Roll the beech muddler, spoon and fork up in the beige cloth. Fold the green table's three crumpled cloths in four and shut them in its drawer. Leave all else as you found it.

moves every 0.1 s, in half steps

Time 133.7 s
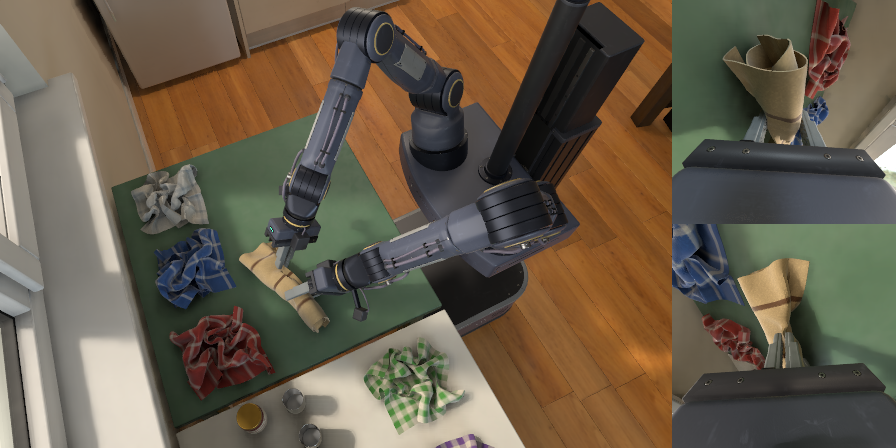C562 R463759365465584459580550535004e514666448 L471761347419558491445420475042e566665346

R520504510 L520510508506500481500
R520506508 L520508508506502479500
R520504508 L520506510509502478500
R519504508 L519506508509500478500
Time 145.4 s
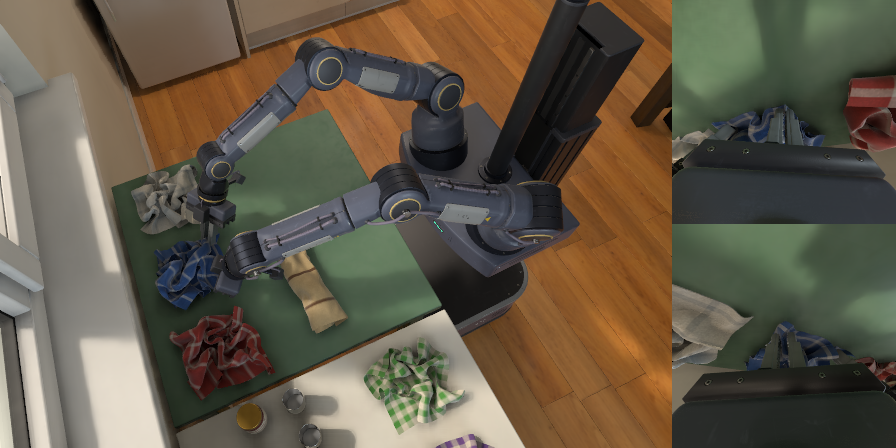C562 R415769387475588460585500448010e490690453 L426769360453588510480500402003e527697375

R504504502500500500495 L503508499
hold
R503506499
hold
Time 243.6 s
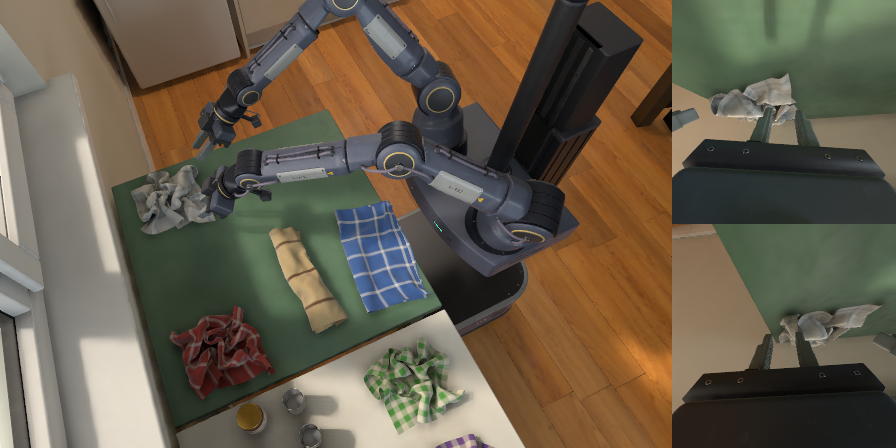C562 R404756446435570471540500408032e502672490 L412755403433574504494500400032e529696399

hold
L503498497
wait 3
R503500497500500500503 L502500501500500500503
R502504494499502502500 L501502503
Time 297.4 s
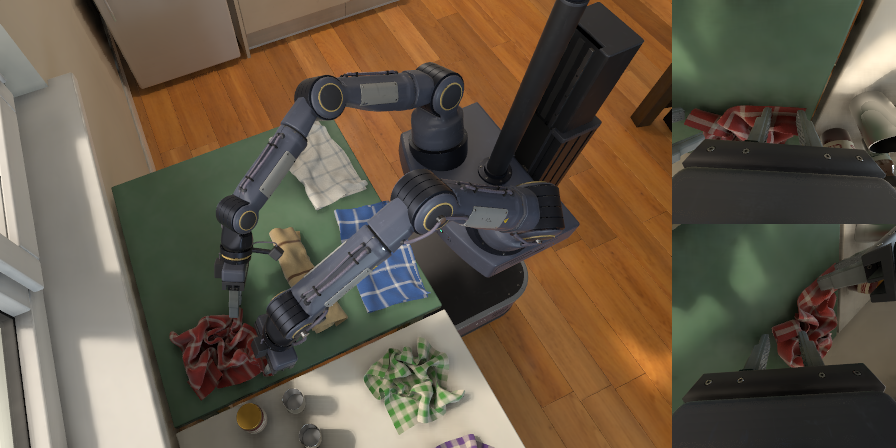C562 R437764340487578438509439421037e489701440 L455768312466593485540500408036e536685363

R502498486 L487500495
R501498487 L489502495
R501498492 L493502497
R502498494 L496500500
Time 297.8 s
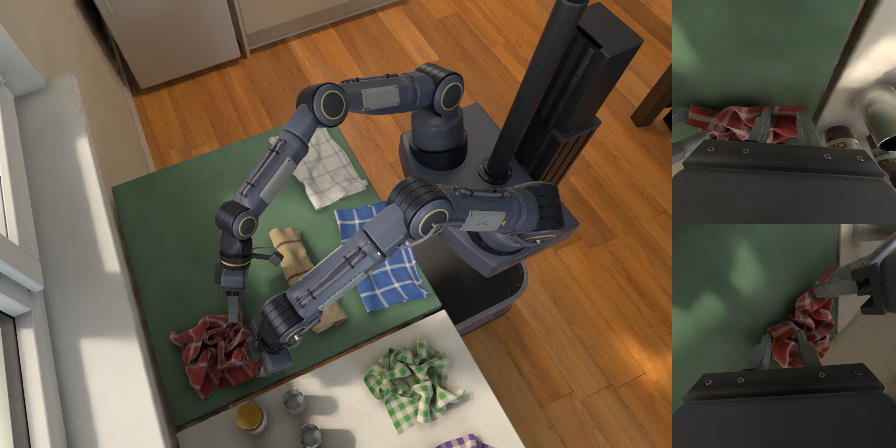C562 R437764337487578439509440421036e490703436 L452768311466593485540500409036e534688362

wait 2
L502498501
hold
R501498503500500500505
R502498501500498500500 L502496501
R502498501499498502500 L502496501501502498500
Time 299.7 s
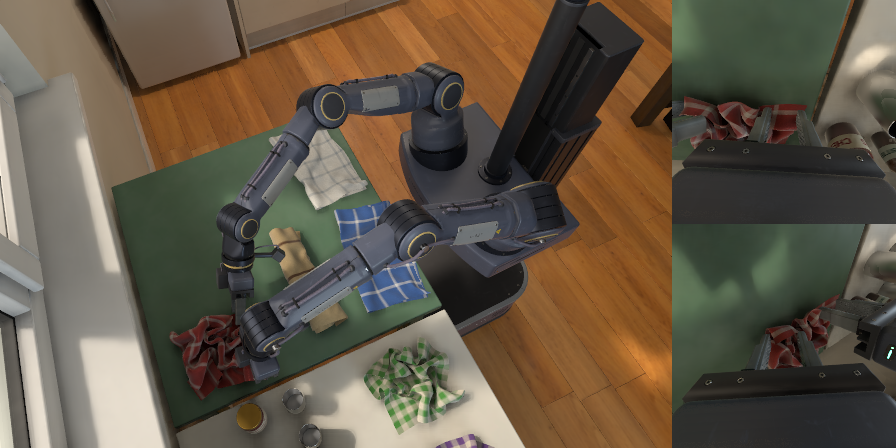C562 R439764336489579440537447423038e490704435 L450769310476597490540500408036e530699356

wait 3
R502498501500500500490
R502498501500500500490
R502498501500500500490
hold
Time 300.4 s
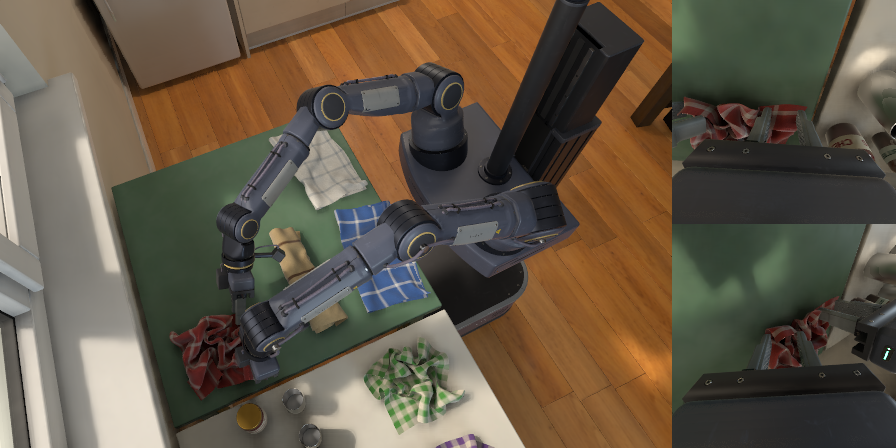C562 R439764336489580441538448423037e490704435 L450769310476597490540500408036e530699356

R501498503500500500490
R501498503500500500472
hold
hold
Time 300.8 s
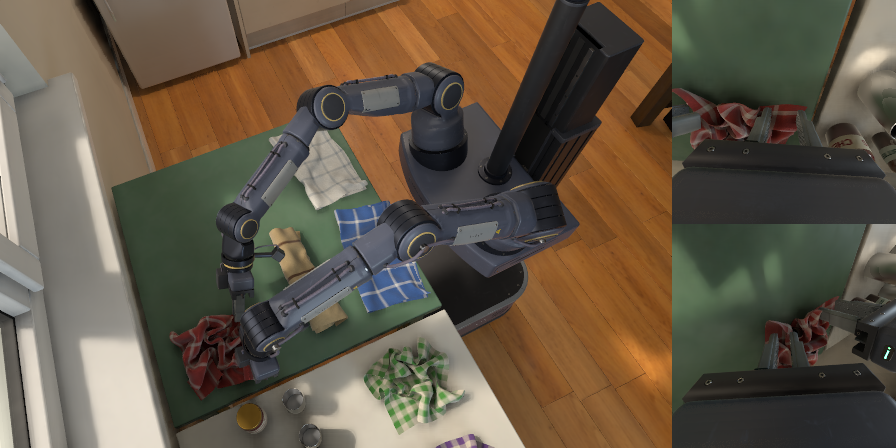C562 R439764336489580441538448423016e490704435 L450769310476597490540500408036e530699356

hold
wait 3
L502500501
L502502501
L502504501
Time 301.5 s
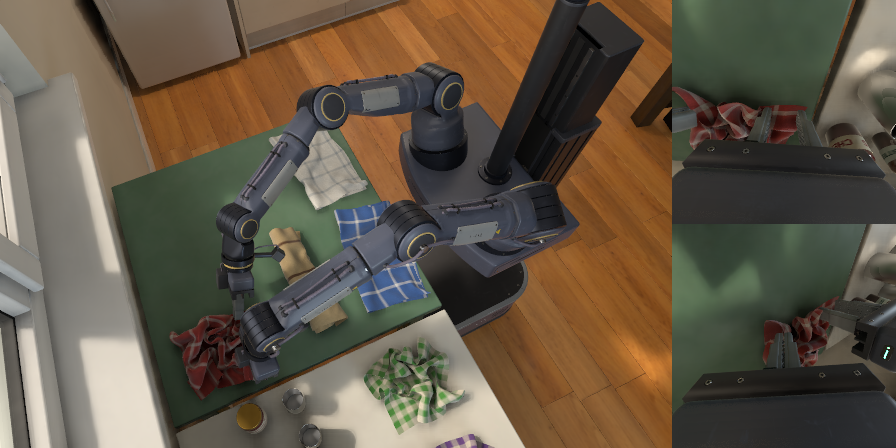C562 R439764336489580441538448423001e490704435 L450769310476597490540500408036e530699356

L504506502
L504506502
L504508502
L504508502501500498495
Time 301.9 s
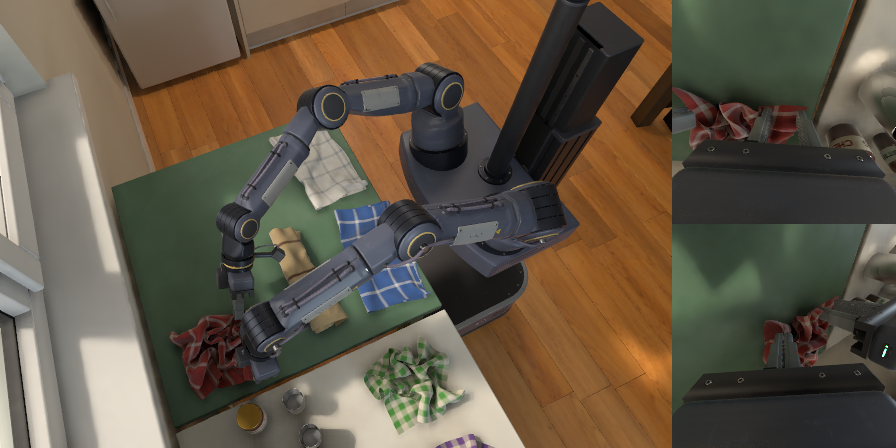C562 R439764336489580441538448423001e490704435 L450769310476596490540500408036e530699356

hold
L504506502
hold
hold
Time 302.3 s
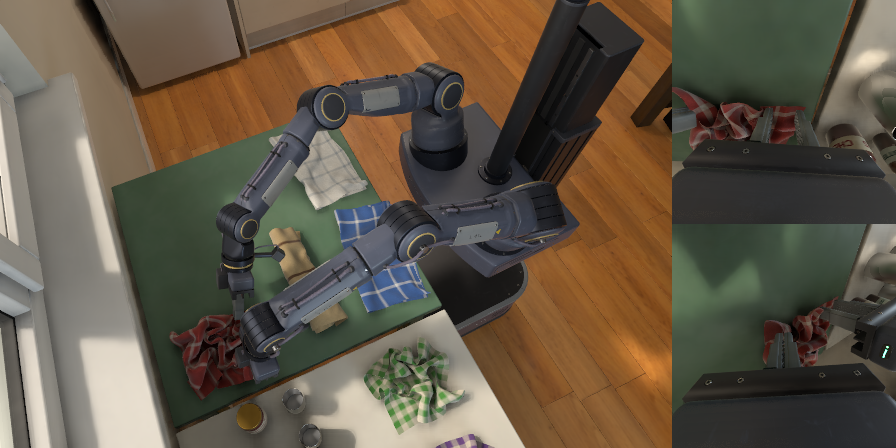C562 R439764336489580441538448423001e490704435 L450769310476597490539500408031e530700356

hold
L504506502500500500495
hold
hold
hold
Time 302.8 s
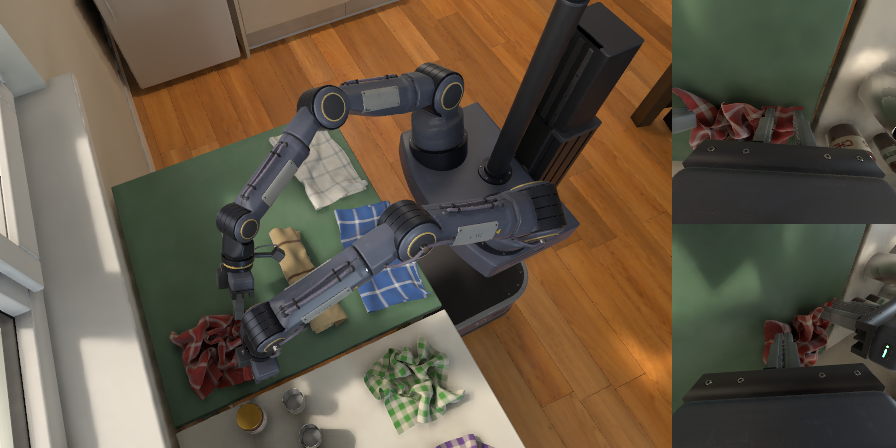C562 R439764336489580441538448423001e490704435 L450769310476597490539500408027e530699356

L502506501501500498495
hold
hold
L504506502
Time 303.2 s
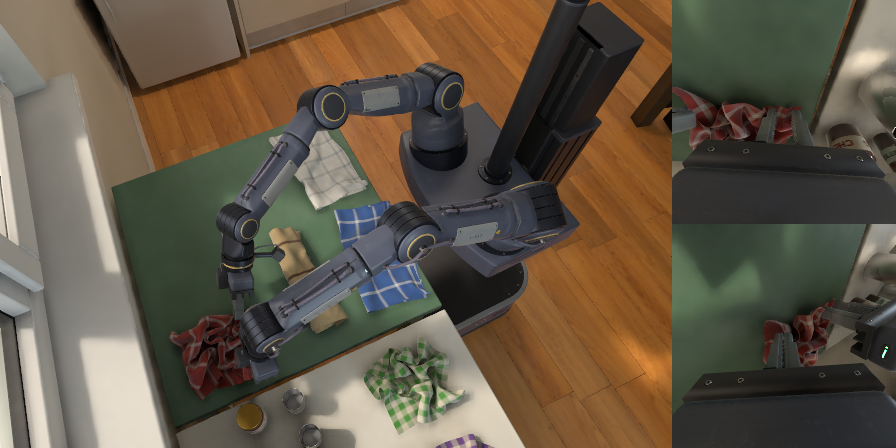C562 R439764336489580441538448423001e490704435 L450769310476597490539500408022e530700356

L504506502500500500495
hold
hold
hold
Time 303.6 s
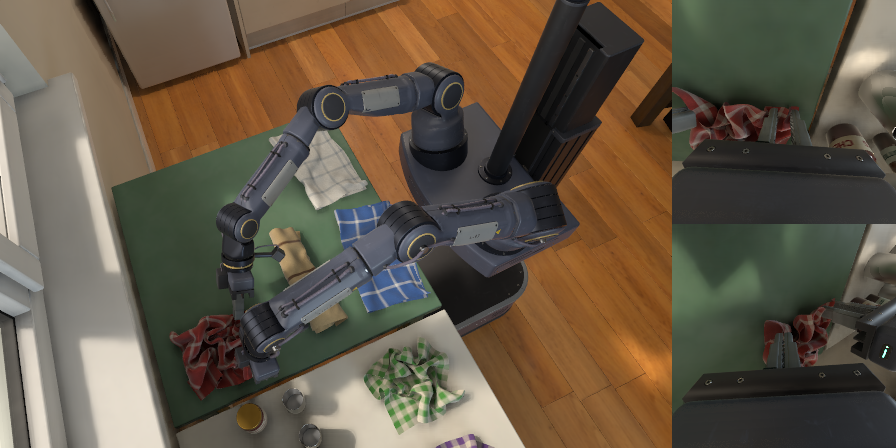C562 R439764336489580441538448423001e490704435 L450769310476597490539500408018e530700356

L504508502500500500495
hold
L504506502
hold
L504506502501500498495
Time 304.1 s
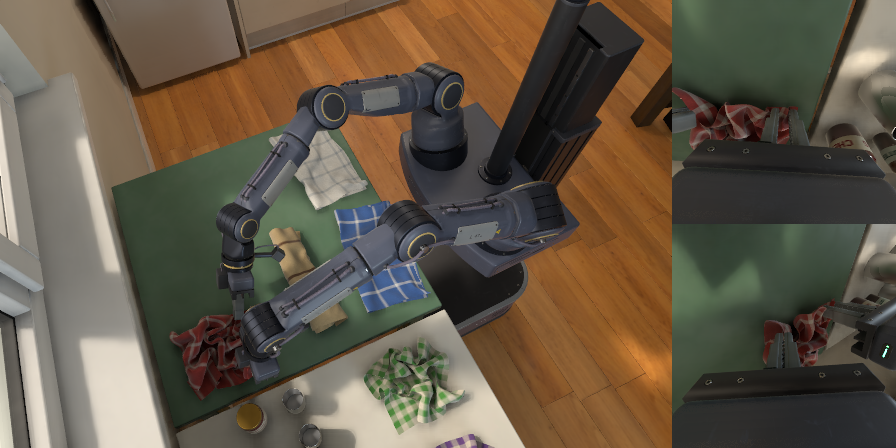C562 R439764336489580441538448423001e490704435 L450769309476596490539500408014e530699356

hold
hold
hold
L504506502500500500497
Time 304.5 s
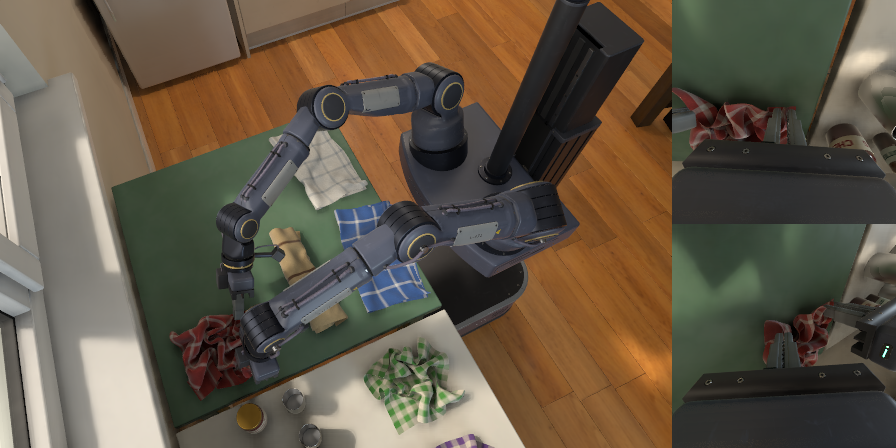C562 R439764336489580441538448423001e490704435 L450769309476597490539500408004e530700356

hold
L503508503500500500503
hold
L503506503501498498495
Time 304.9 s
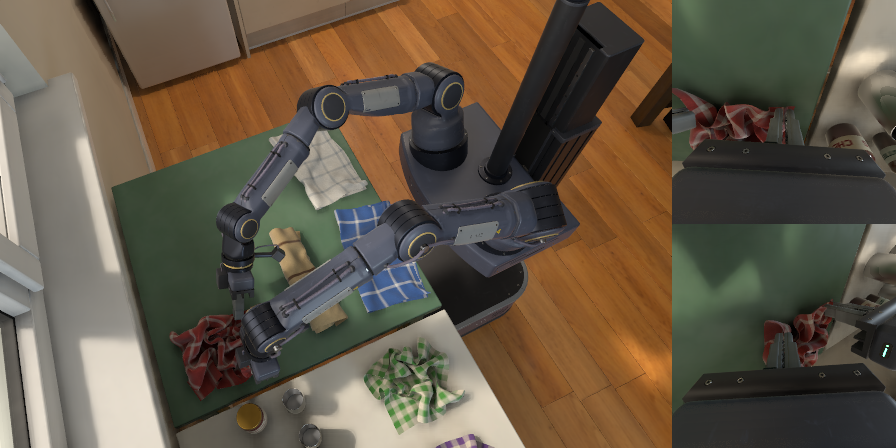C562 R439764336489580441538448423001e490704435 L450769309476596490539500408004e530699356

hold
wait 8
L504508502
hold
hold
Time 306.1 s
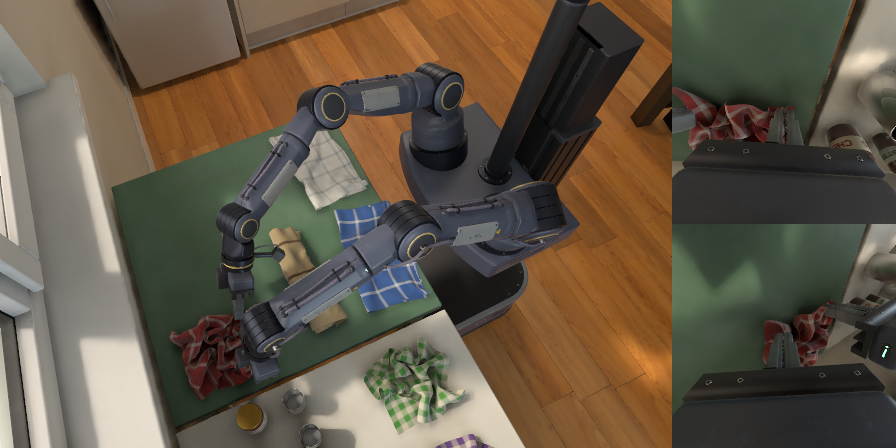C562 R439764336489580441538448423001e490704435 L450769309476597490540500408003e530699356

R504498502
R507498503501498503500
R511498505505498504500
R515498506507496505500
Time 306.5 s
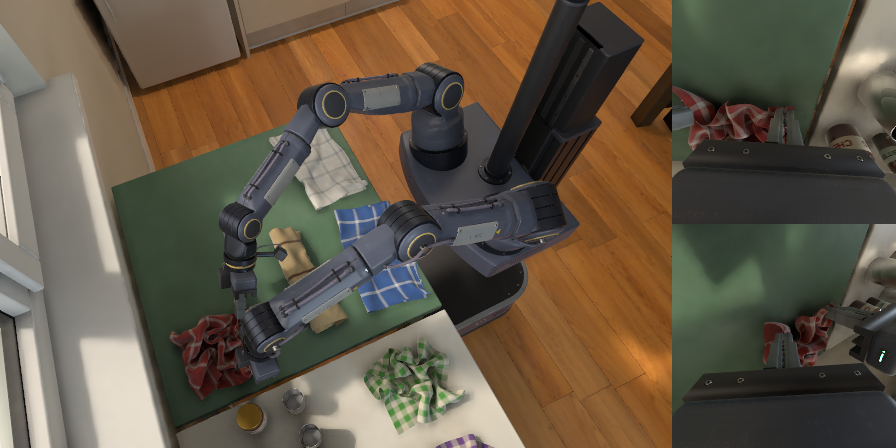C562 R440764337488580442539450423001e491703435 L450769309476597490540500408003e530699356

R519498506510494506500
R522496509514492508500
R525498508513492510500
R522502509513492510500
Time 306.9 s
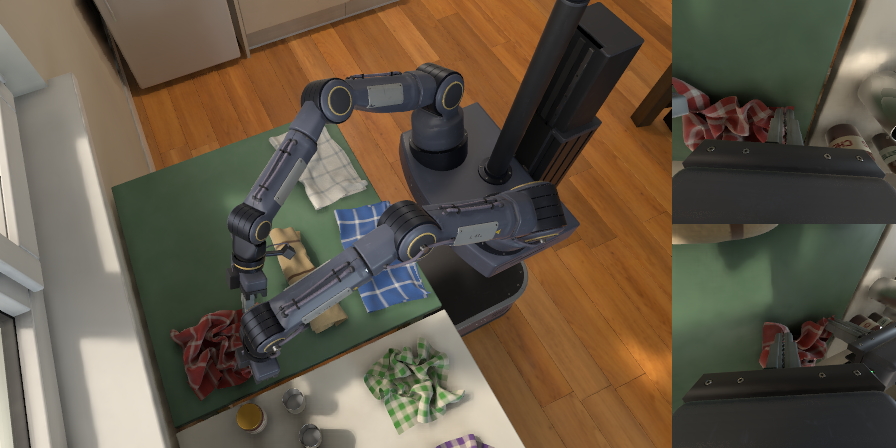C562 R444764338486584448546459421001e493698435 L450769309476597490540500408003e530699356

R523506507513490510500
R520510508515490511500
R517510507513492510500
R513508505510492506500
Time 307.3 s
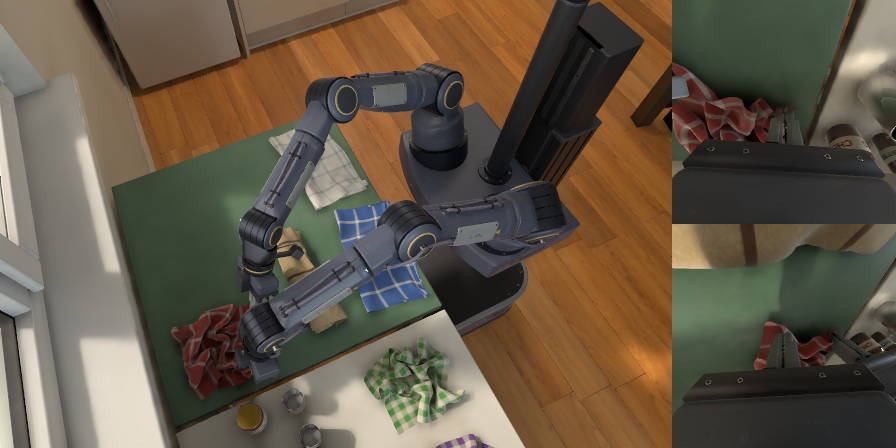C562 R449766340483588456554471421001e496695433 L450769309476597490540500408003e530700356

R509506504507494505500
R507504503
R504500502502500501500
hold
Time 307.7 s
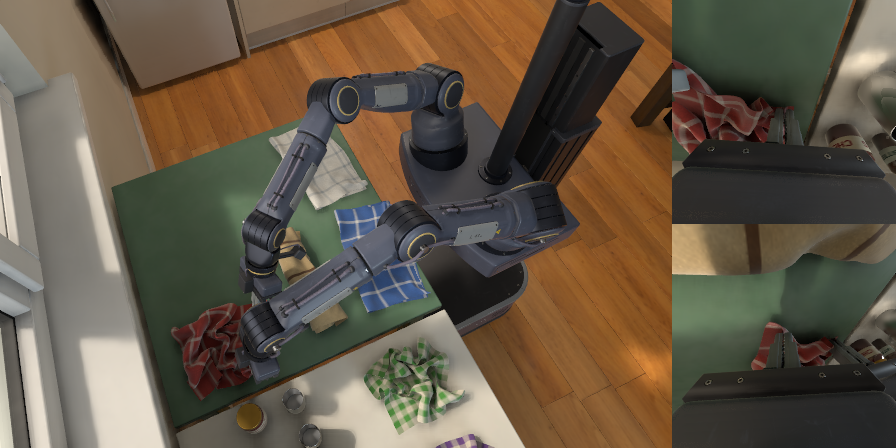C562 R450767340482589458556474421001e497695432 L450769309476597490540500408003e530700356

hold
hold
R501494503500496500500 L503502503499500502500
R500488506502494501500 L505496504498500504500
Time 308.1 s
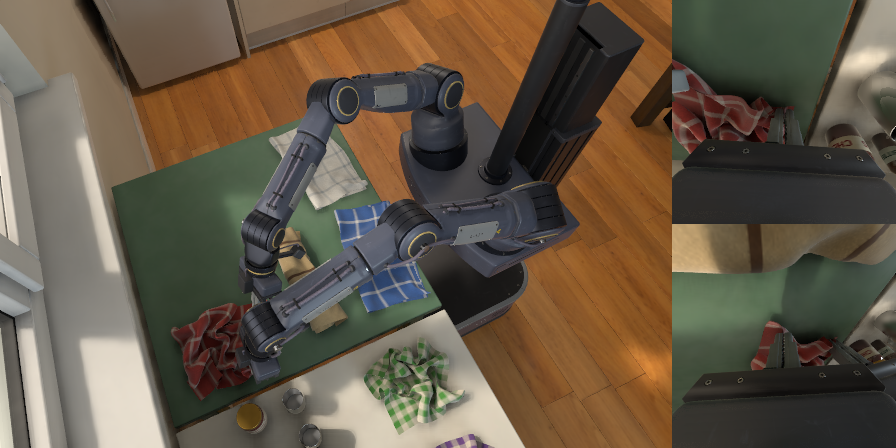C562 R449766340483589458558475422001e497695432 L450769309475596489540500408002e530699356

R497478512504488502500 L508482507497500507500
R497468514503482503500 L511466509495500511500
R494460519503478503500 L513454512495500511500
R495456524503472503500 L514450514495502511500
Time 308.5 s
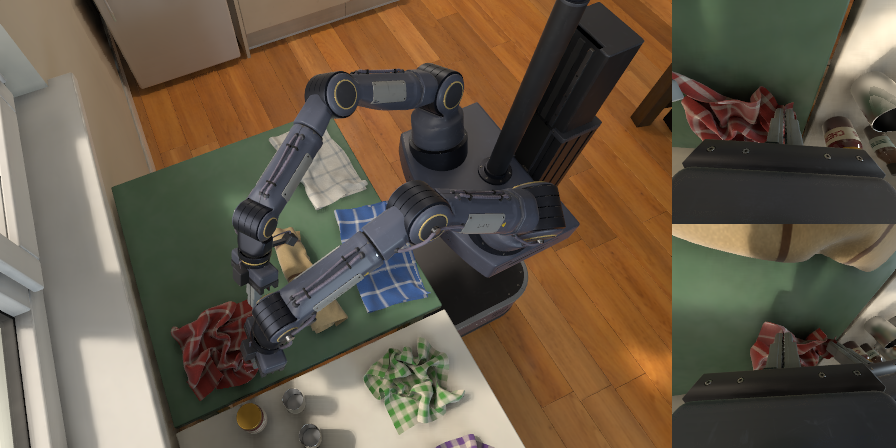C562 R448761343486590458566477429001e496693434 L452764311469594487540500408002e534689360

R494456526503468503500 L514452514496504509500
R496456526503468503500 L514454514499504508500
R496458526503468503500 L511458515499504508500
R496458526503468503500 L510460517501504509500
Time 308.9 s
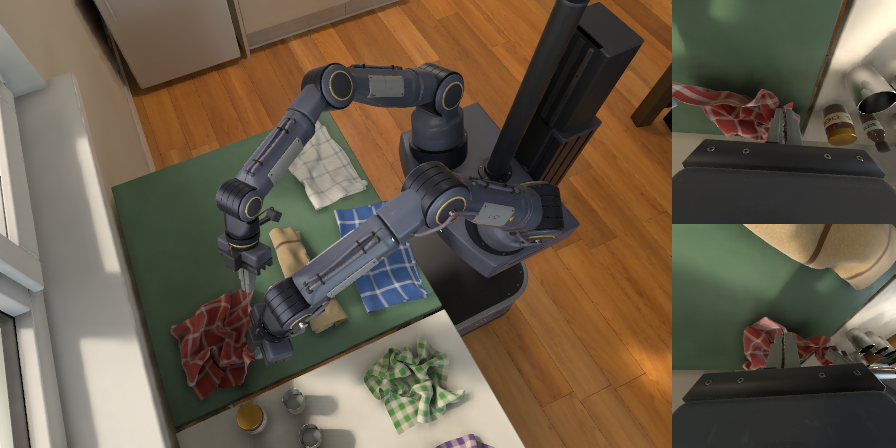C562 R447750349495591458584481449001e494692439 L454753315461591486537502407002e540679363

R495460528503468503500 L510462517501506507500
R494460530502470505500 L510462517501506507500
R495460533503470508500 L509460521502506505500
R494458536503472510500 L507458525502506505500
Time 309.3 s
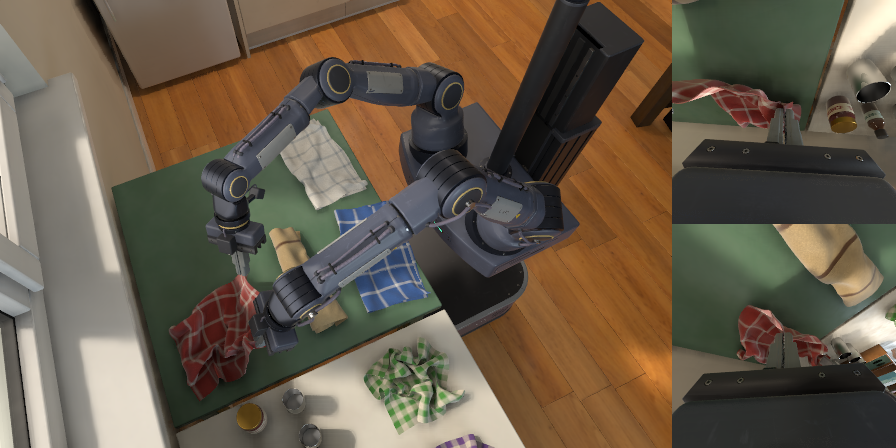C562 R445742355500591459594486469001e493692441 L456745318457589489533504406002e546673364

R492458540503472514500 L506458528501504507500
R489458547501472518500 L503458536501504507500
R490458552500472522500 L500456541501504507500
R487458553500474522500e500476552 L497456544501506507500
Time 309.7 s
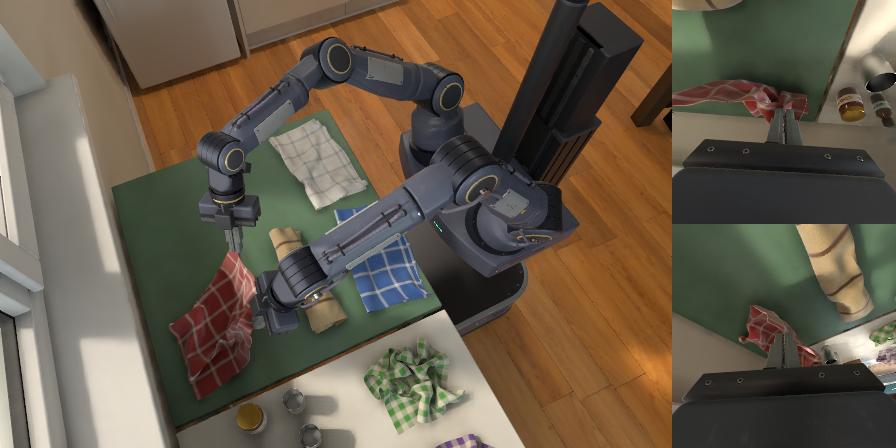C562 R442733365496591459599500489001e493686450 L455736326452587491529507405002e551667367

R485456557499474523500 L495458550502506505500
R486458561501474524500 L493458553502506505500e511488526
R485458563501476524500 L492458557502504505500
R487460559500480522500 L493460555502504505500
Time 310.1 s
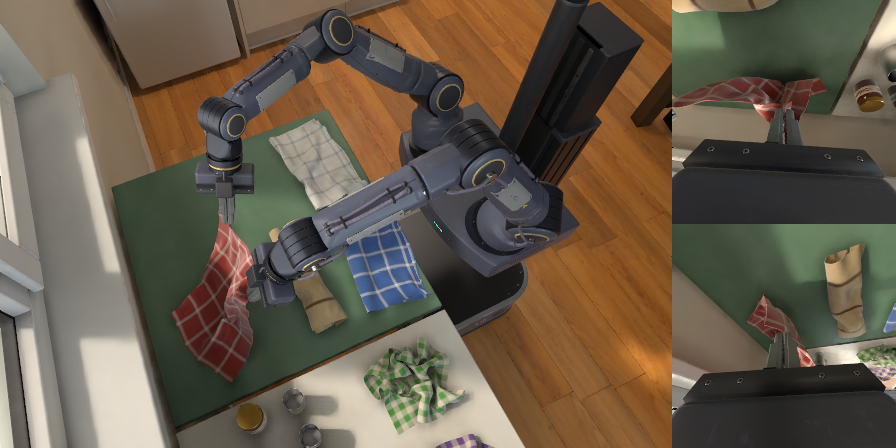C562 R438724378487589457598517507001e495679462 L453727337448585494525509404002e554664372

R487462559500482517500 L493462553502504505500
R487464559500482515500 L493464555503504503500
R486466561503484514500 L491466555501506503500
R485466563503486514500 L490468556501506503500
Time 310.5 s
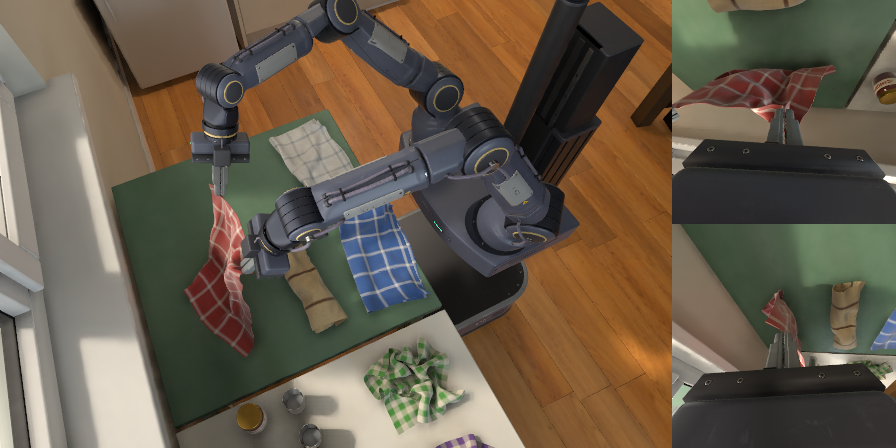C562 R434717391482588456594528519001e497675473 L451720349446584497522511403002e556662376

R486466561504488512500 L489470558503504503500
R484468565505488513500 L486468561502504505500
R486468566505488513500 L485470563
R486468566506490511500 L487470564501504503500
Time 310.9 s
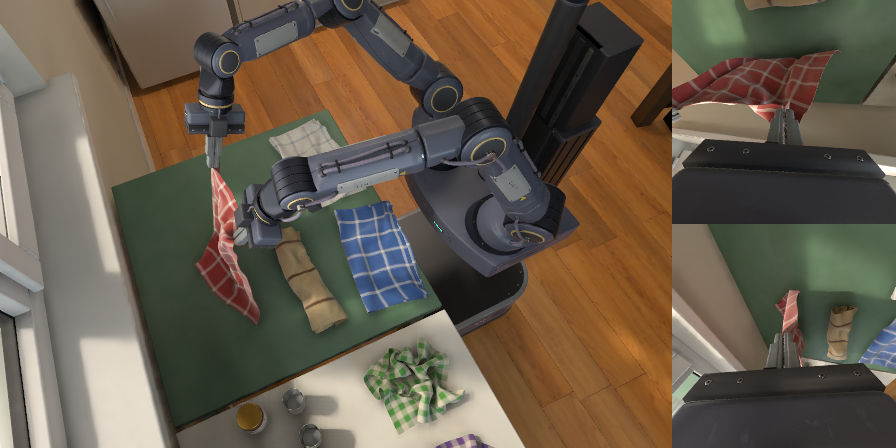C562 R431711403479588457589535528001e500672481 L448714360444583499519512403002e557661381

R485468567505492509500 L489470565
R488470566506494507500 L490470563503504503500
R491468565506494507500 L490470561
R492466562 L493468560504502502500
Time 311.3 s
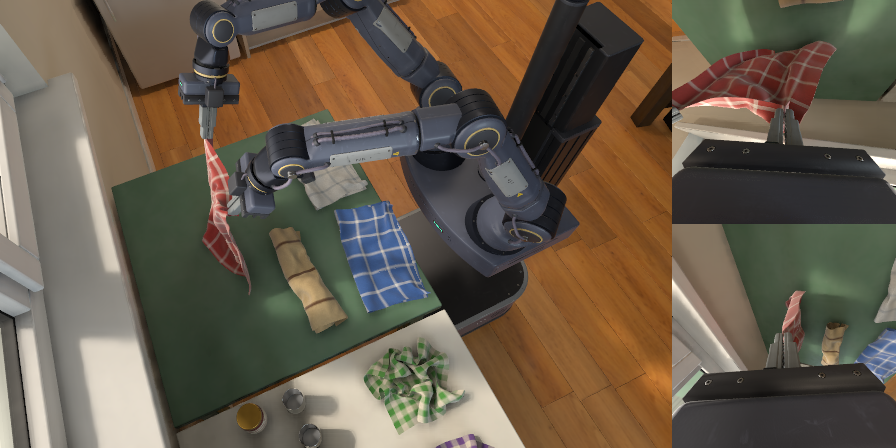C562 R427704419476588459585540534001e503670487 L444707375443582502517514402002e556662386

R494464567503498503500 L495466565
R498462568504498502500 L496462568504502500500e489512532
R502460570504498500500 L501460567e490512530
R504460571504498500500 L505462567503502499500
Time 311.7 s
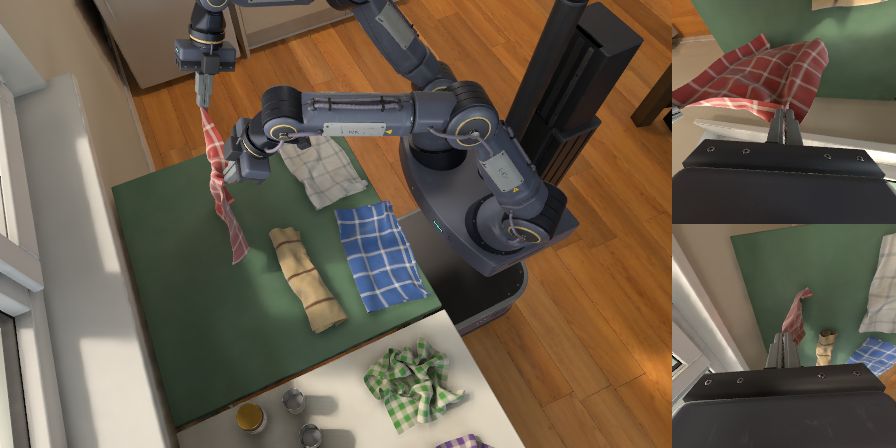C562 R426696434476589461585539536001e506669491 L443700390443582504516516403002e554664392

R510464565504500500500 L512466561503502499500
R519468560504500500500 L518470557503502497500
R530474549505500498500 L527476545503502497500
R538480539506500496500 L537482537502500494500
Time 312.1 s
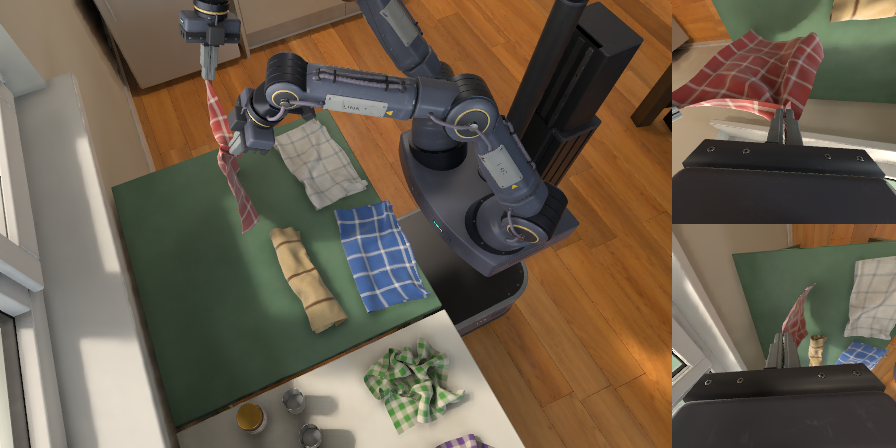C562 R429690446477590463585537538001e510667495 L447694402445583507515518403002e555664397

R548486535507500492500 L548486530502498494500
R557490536509500489500e527488518 L556490532502498494500
R557492530510500487500e524490516 L556492527502496494500
R551494523509502489500e521490511 L549496522501496492500
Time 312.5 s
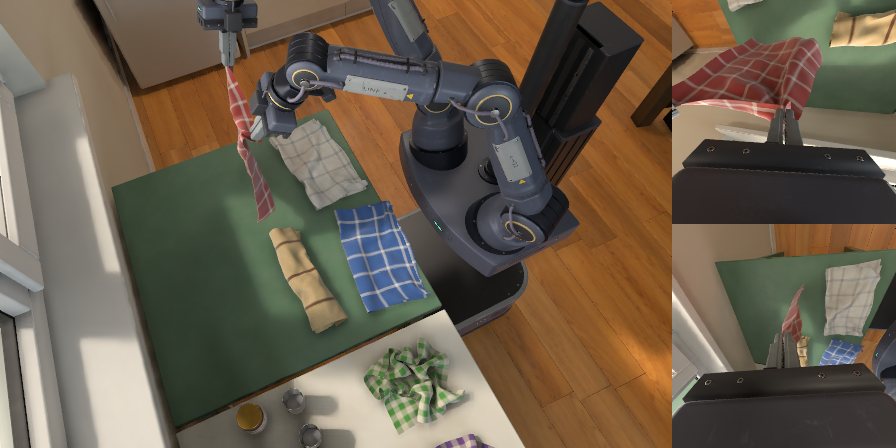C562 R440688454484594469588528539001e516664498 L457692408448585507519519404002e564659400

R535498514506502491500e516492504 L534498512
R523500507502500494500 L523498507
R512498503 L514498503
hold
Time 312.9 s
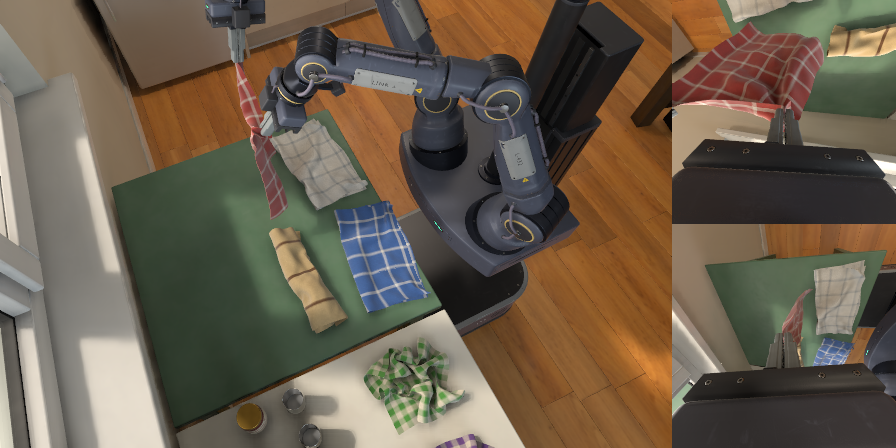C562 R444688455486595471589525539001e519662499 L461692410450586506519518404002e567657401

hold
hold
hold
hold
